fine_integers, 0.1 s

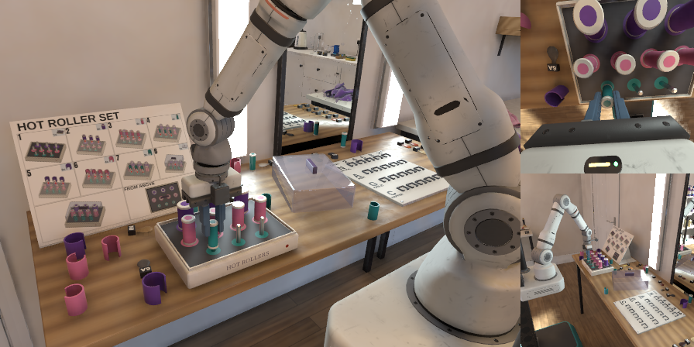R 472 222 103, 1 1 -100, -2 -100 -1, 21. Base. Camera -124 524 533, 74 -52 -41, -56 -83 3
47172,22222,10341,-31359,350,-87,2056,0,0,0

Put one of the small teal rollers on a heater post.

47181,22224,9255,-31353,348,-102,1066,0,0,0
